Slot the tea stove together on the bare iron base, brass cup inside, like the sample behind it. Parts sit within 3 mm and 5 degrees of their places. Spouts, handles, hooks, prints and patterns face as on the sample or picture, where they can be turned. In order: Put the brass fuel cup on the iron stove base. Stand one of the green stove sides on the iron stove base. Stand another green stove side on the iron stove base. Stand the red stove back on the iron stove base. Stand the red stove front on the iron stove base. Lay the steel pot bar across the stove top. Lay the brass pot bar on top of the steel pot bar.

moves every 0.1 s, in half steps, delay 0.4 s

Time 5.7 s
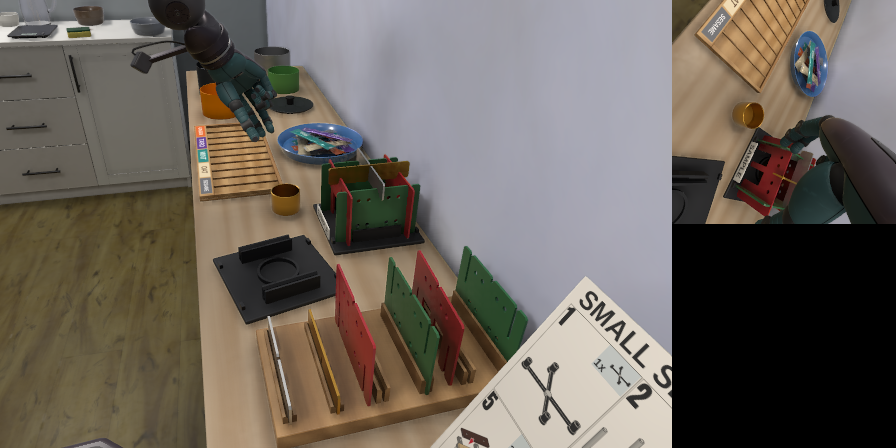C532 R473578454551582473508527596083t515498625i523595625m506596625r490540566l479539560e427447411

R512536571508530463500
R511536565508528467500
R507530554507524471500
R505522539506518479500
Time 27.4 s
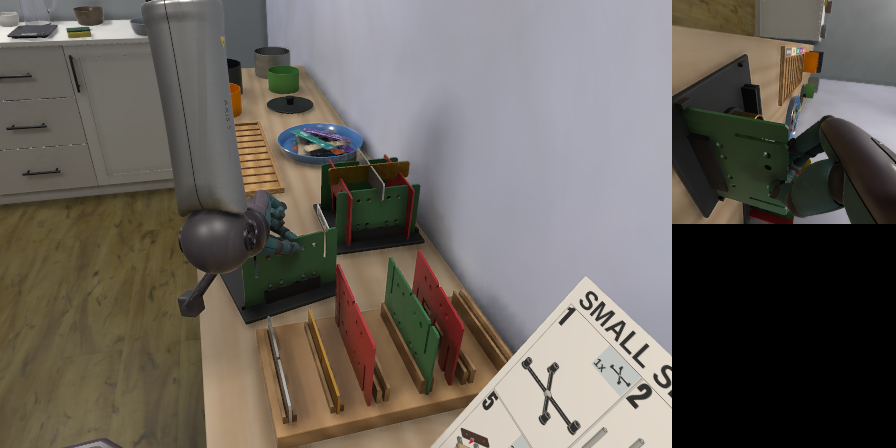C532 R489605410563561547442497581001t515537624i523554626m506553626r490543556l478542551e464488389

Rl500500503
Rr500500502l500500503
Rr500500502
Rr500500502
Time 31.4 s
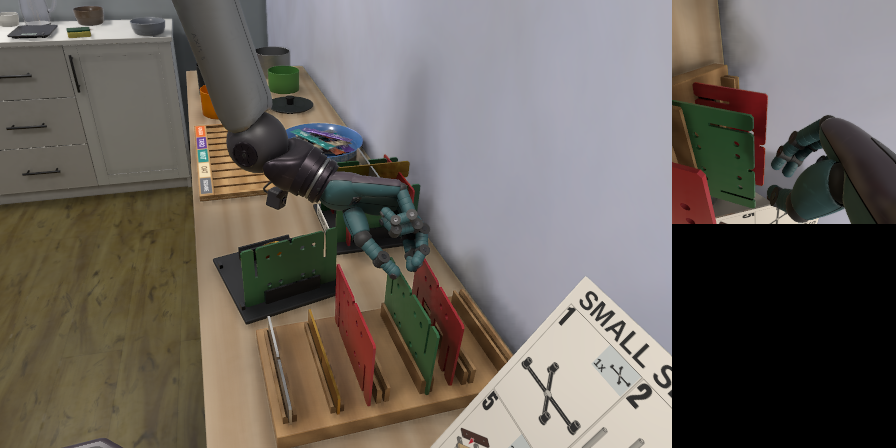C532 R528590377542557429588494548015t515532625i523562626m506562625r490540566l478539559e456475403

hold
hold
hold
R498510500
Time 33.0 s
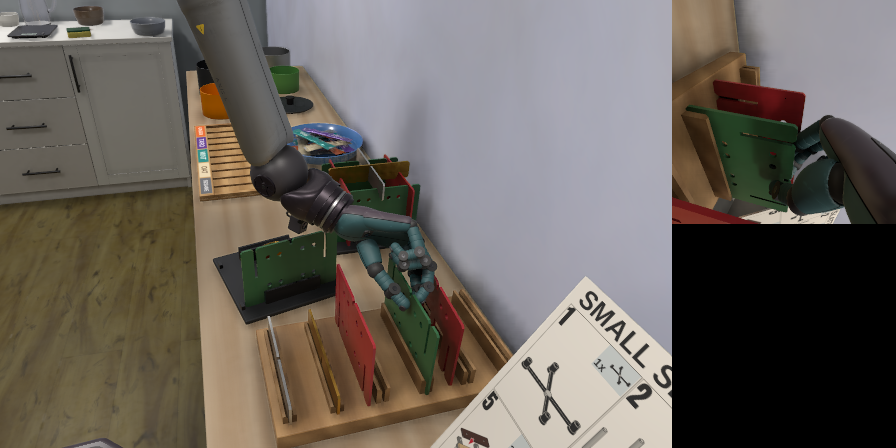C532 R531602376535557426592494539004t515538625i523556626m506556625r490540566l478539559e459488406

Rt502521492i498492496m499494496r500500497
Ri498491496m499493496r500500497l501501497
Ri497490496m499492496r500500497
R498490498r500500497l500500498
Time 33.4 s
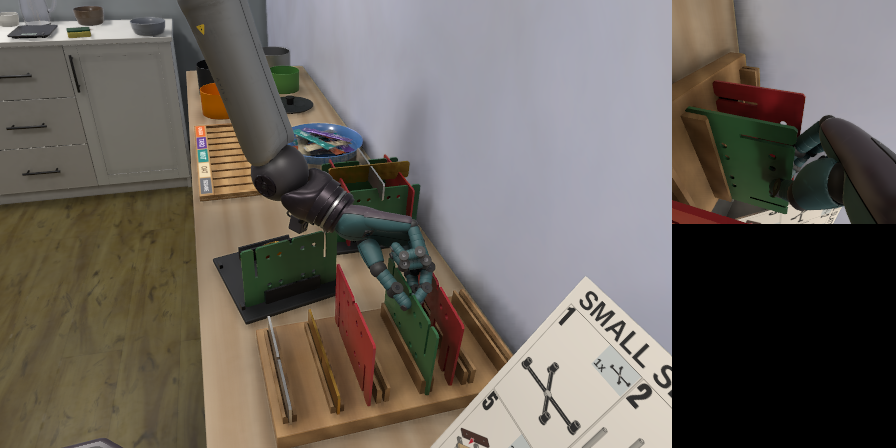C532 R531602376535557426592494539000t515539625i524554626m506554625r490540566l478539559e459488406

R498476498r500500497l500500498
R498450500500498500500
R495422503500496500500t502518493r500501497l500501498
R481404515500486500500
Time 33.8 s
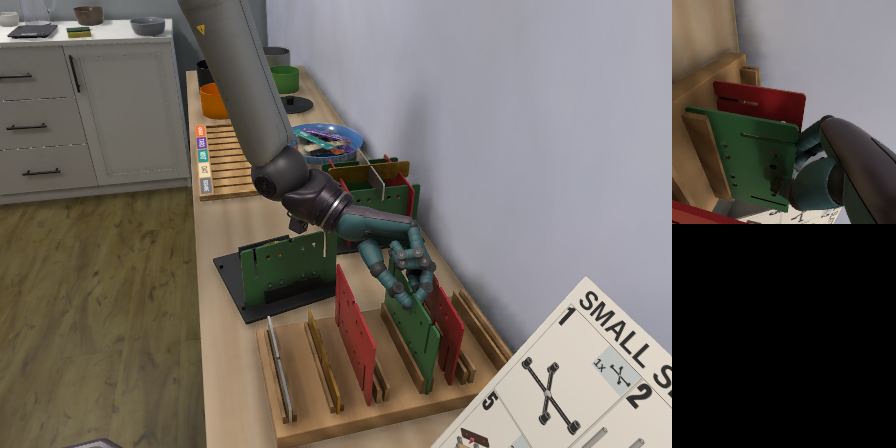C532 R531602376535557426592494539000t515541625i524554626m506554625r490540562l479540556e459488406

R464402530500474500500r500501497l500501498e460404485
R450414544500462500500
R440432553500454500500
R438450554500452500500r499501499l500501499
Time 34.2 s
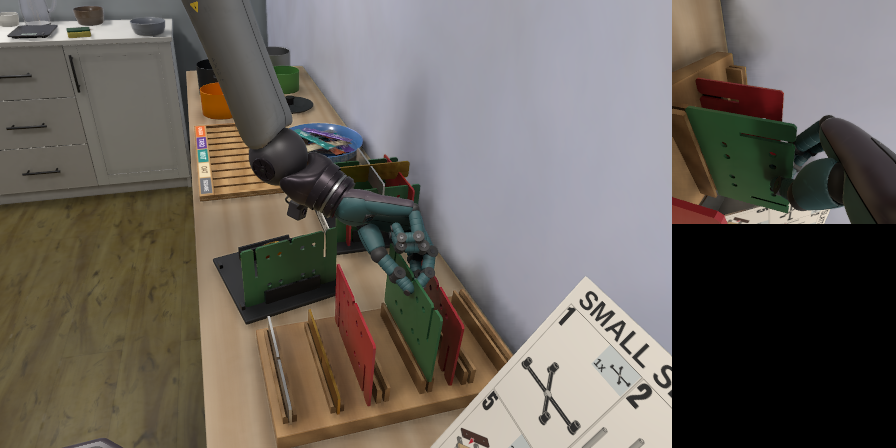C532 R531594376536557426591494540000t515541625i523554626m506554625r490541559l479540553e458482405

R438462554500450502500
R438470554500450502500
R440472553500450502500
R440476553500450500500
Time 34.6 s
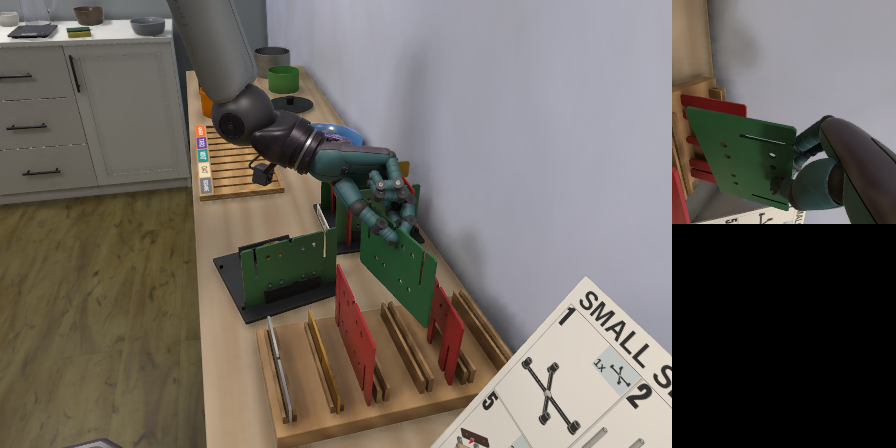C532 R523580384551557435581494559000t515541625i523554626m506554625r490541557l478541552e451467402

R440480553500450500500
R440482553500450500500
R440484553498450500500
R440484553498450500500
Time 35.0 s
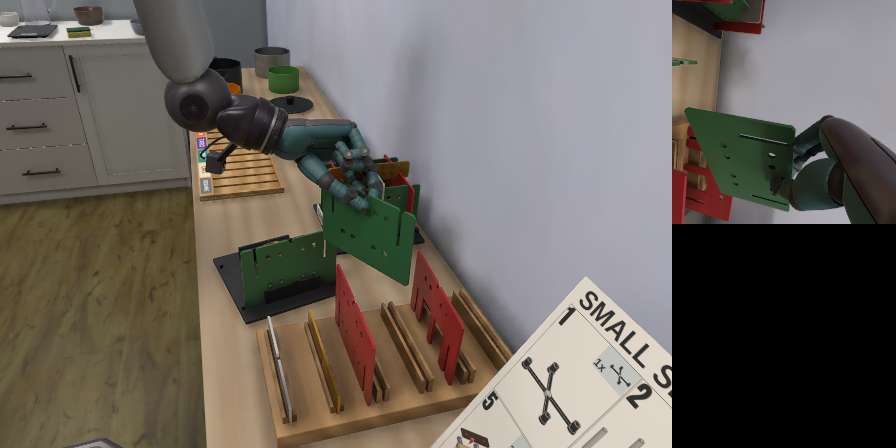C532 R515576393565557450564495577000t515541625i523554626m506554625r490542556l478542551e447459399

R440484553500450500500
R443486551500452502500
R445484551500452500500
R445484551500450500500
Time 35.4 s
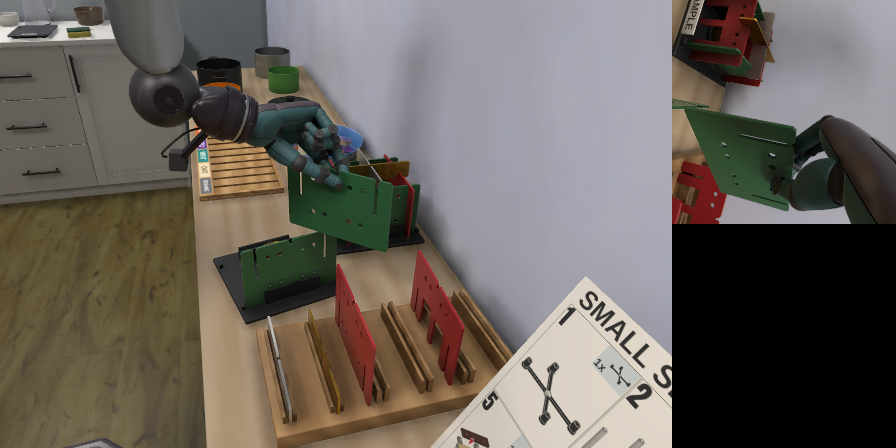C532 R504573404578557473536496593000t515541625i523554626m506554625r490542556l478542551e444455396

R445484551500450500500
R445486551500450500500e491488484
R445486551498450500500
R445492551498450500500
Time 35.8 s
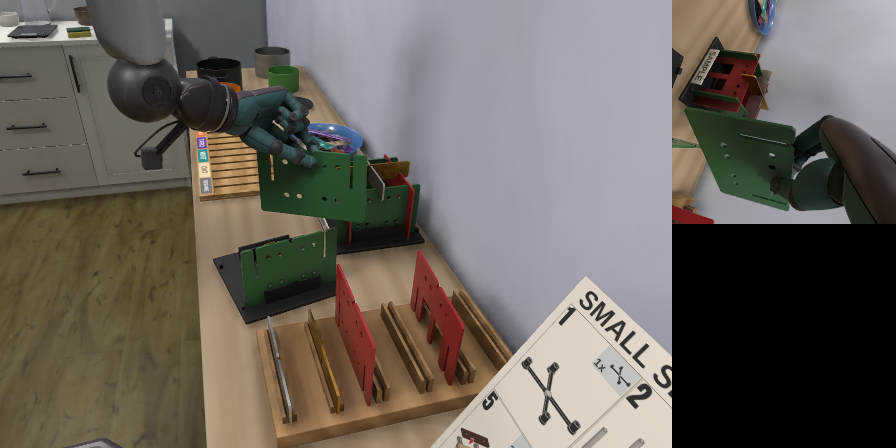C532 R495570413582557495509497600000t515541625i523554626m506554625r490542556l478542551e443452393

R445500551498450500500
R449520548500452500500
R452546545500456500500
R461568536500466500500
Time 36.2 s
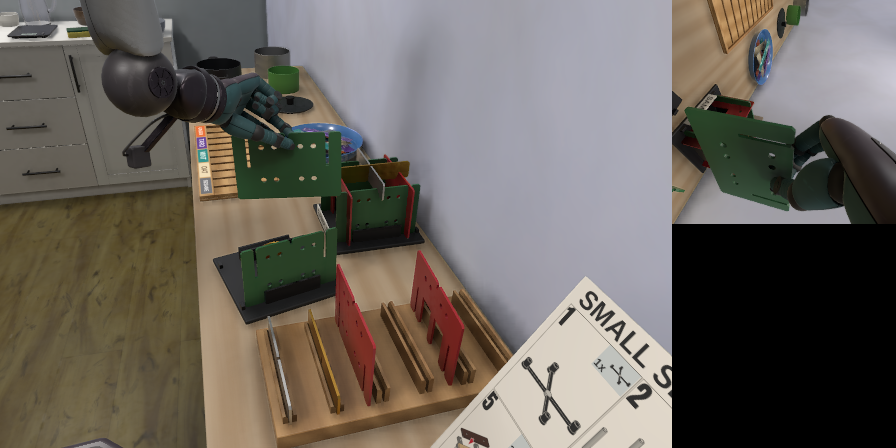C532 R486568423580557518480498598000t515541625i523554626m506554625r490542556l478542551e441450391

R474582524500476500500
R486588512
R491590503
R494582499
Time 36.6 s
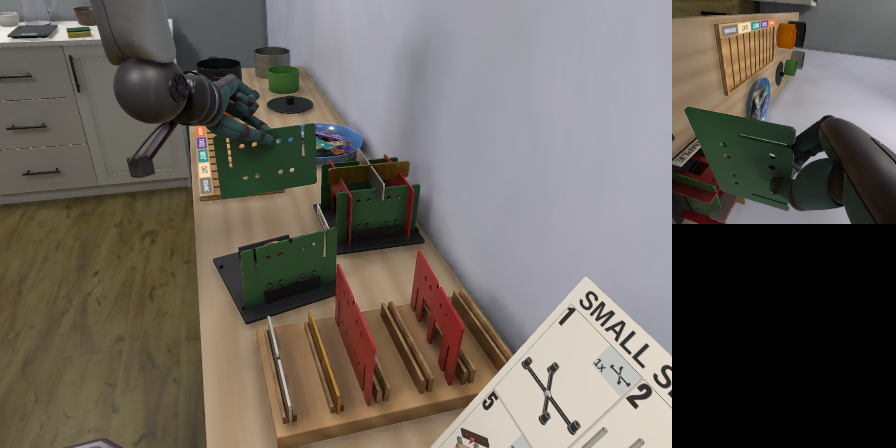C532 R477573432573557538455498589000t515541625i523554626m506554625r490542556l478542551e443452392

R496566497t500518493r500501499
R498544498
hold
hold
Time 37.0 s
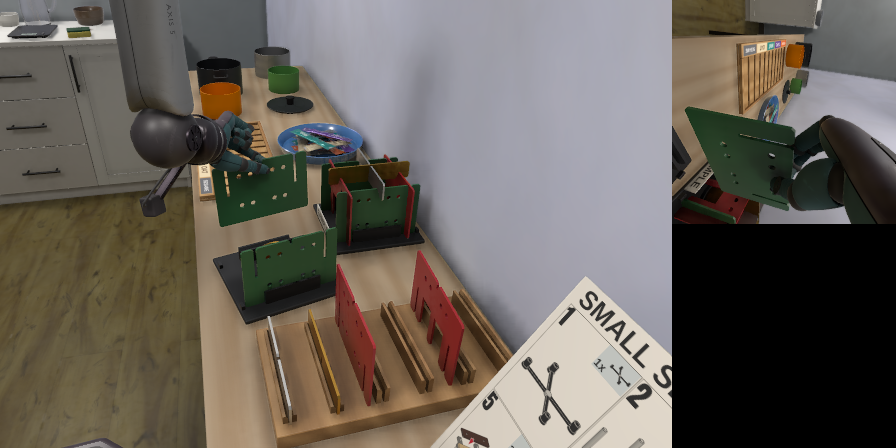C532 R475588435569557544448498585000t515541625i523554626m506554625r490542556l478542551e453466396

hold
hold
R498508498501498504500
R499518496
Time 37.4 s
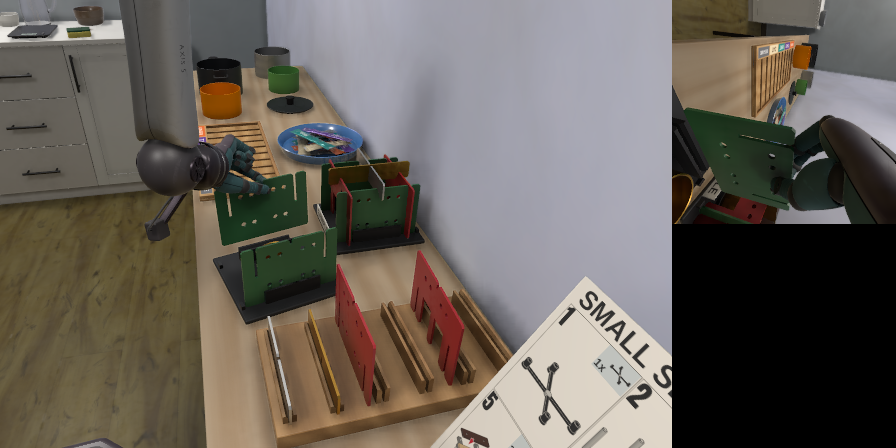C532 R475595435570557544448498585000t515541625i523554626m506554625r490543556l478542551e458476397

R499524496501498506500
R499524496
R498522498
R498518498
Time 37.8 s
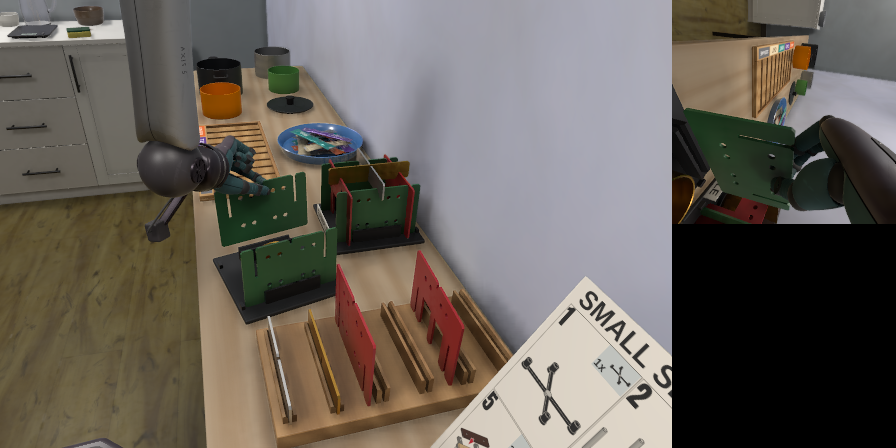C532 R475596435569558544447498585000t515541625i523554626m506554625r490543556l478542551e458476397

R498516500
R498516498
R498516498
R498516498
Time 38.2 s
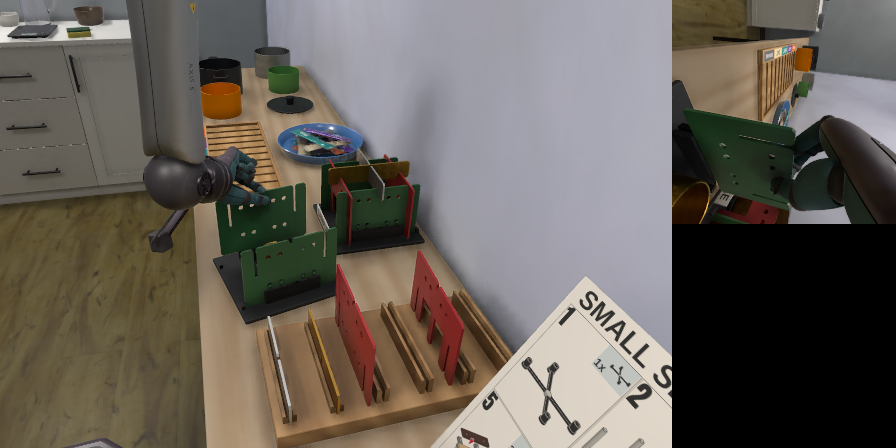C532 R475601435567559545447496585000t515541625i523554626m506554625r490543556l478542551e460481397

R498514498
R498514498
hold
hold
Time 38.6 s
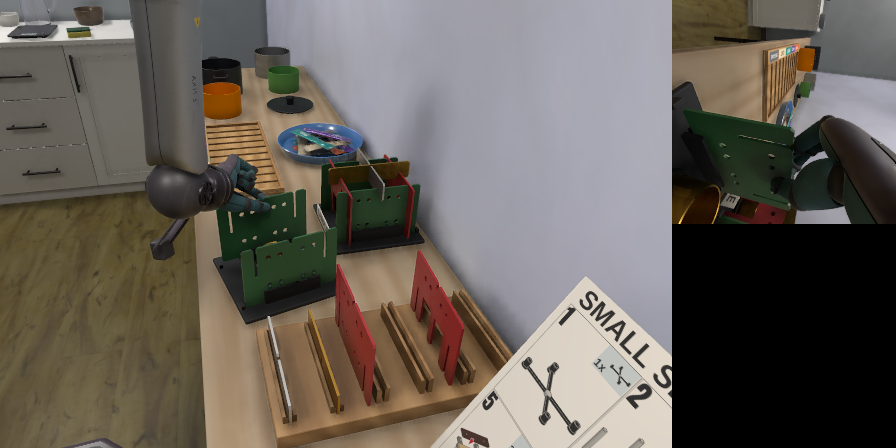C532 R475604435567559545447496585000t515541625i523554626m506554625r490543556l478542551e461484397

hold
R498500500t501514495i499492497m500494497
Rt500505498i500497499m500498499
Rt500499500i500501500m500501500
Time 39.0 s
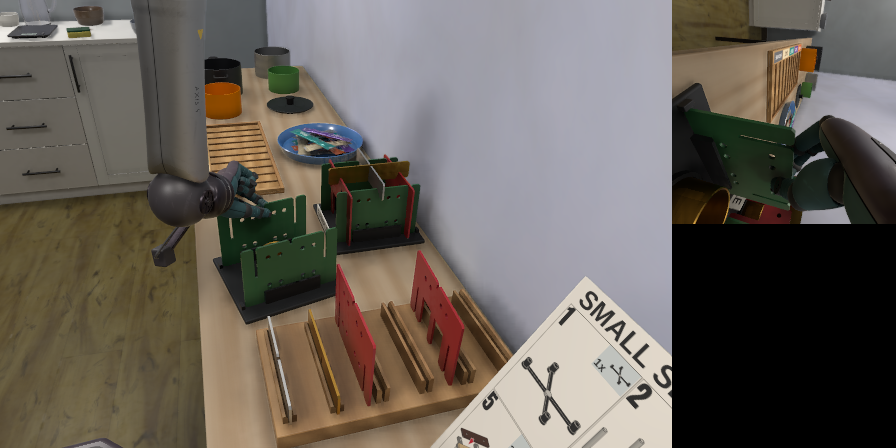C532 R475606435567559545447496585000t514541625i523554626m506554625r490543556l478542551e462487397

Rt500497500i500503500m500503500
Rt500496500i499505500m500505500
Rt500491499i499508499m500509500r500499504l501498503
Rt500493499i500505499m500505500r500499503l500499503
Rt501496500i501503500r500498506l500499504
Rr500499504l500499502
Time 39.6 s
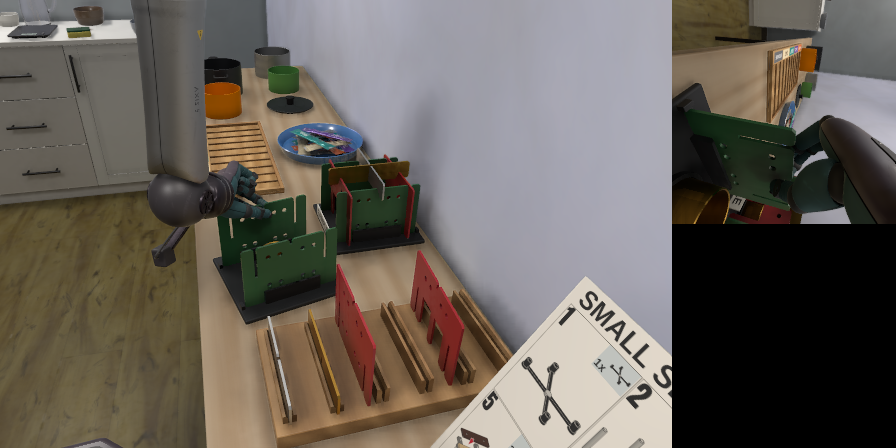C532 R475607435567559545447496585003t514538625i524556626m506556625r490543556l478542551e462487397

Rl501498504
Rt500501500r500500502
Rr500500502l501499503
Rr500500502
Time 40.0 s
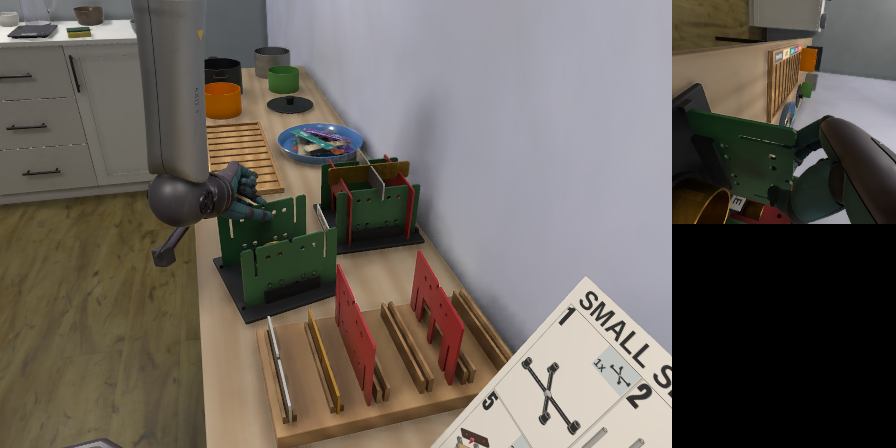C532 R475607435567559545447496585016t515531624i524562625m506562625r490541561l478541555e462487397

Rr500500502
Rr500500502
hold
R498494498
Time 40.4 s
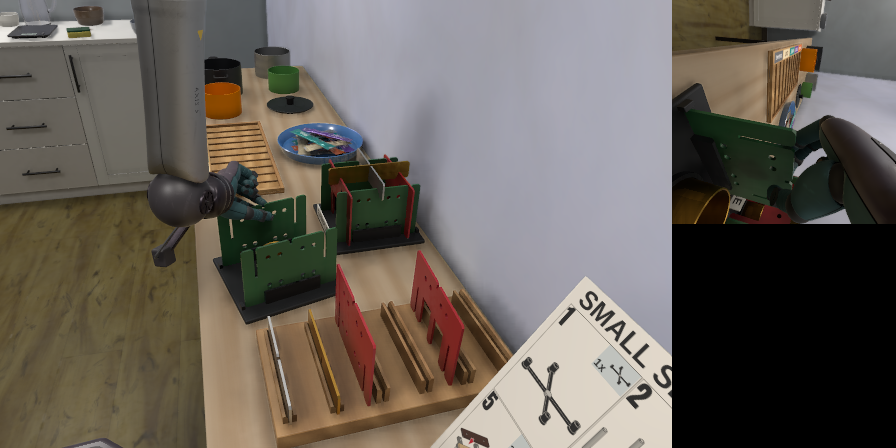C532 R475607435567559545447496585016t515532625i524562625m506562625r490540564l479539558e462487397

R498480498
R498462498
R498436498
R501416494500502500500
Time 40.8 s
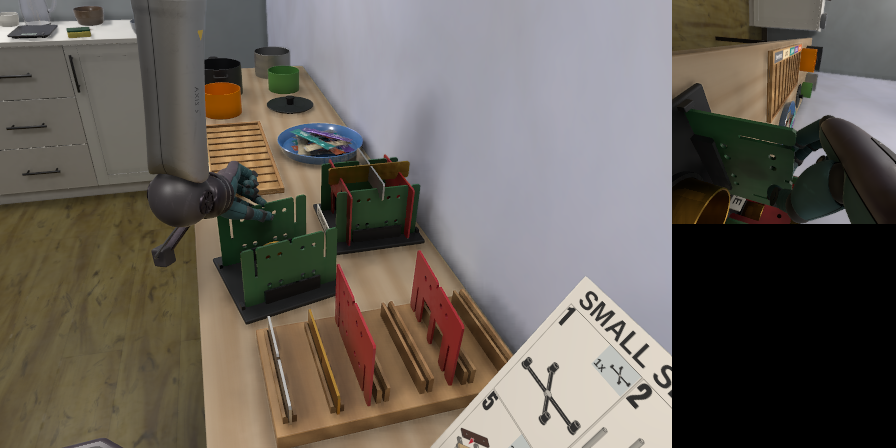C532 R475607435567559545447496585015t515532625i524562625m506562625r490540566l479539559e462487397

R507404485500512500500
R515410472500524500500
R521434457500536500500
R527462448500542500500
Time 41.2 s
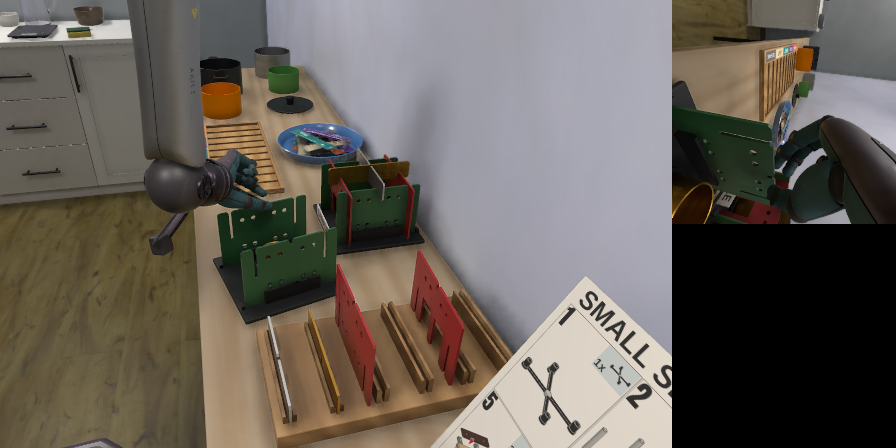C532 R475600435567559545447496585015t515532625i524562625m506562625r490540566l479539559e460482397

R530484444500546502500
R532496445500548502500
R532500445500550500500
R530500444498550500500
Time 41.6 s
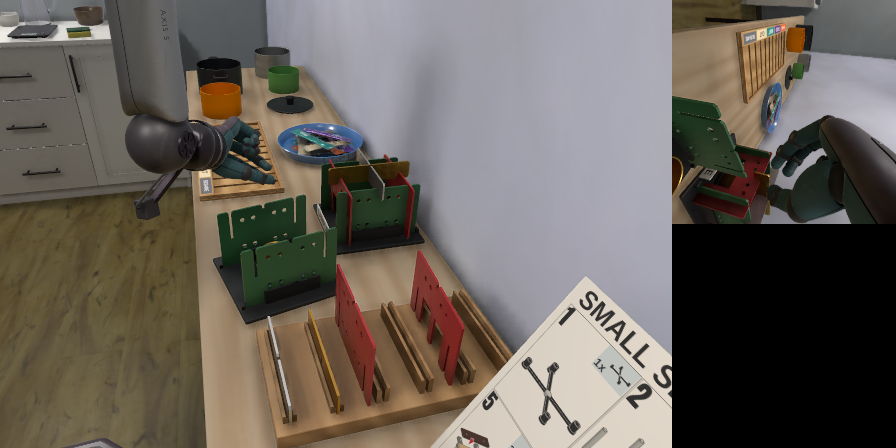C532 R478586430573559535459496591015t515532625i524562625m506562625r490540566l479539559e454467394

R532500443498550500500
R532500443500550502500
R532500443500550502500
R534500443500550500500
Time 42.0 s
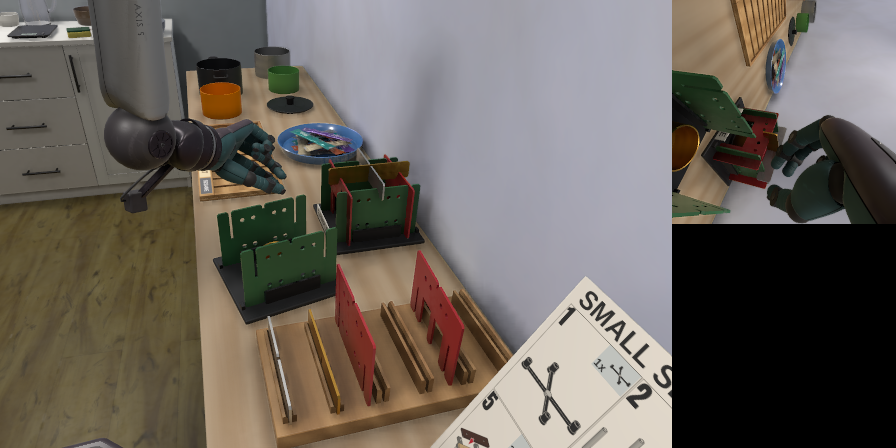C532 R484585420579560514486496599015t515532625i524562625m506562625r490540566l479539559e453465391

R534500443500548500500
R534500443500548500500
R534500443500548502500
R534500443500550502500
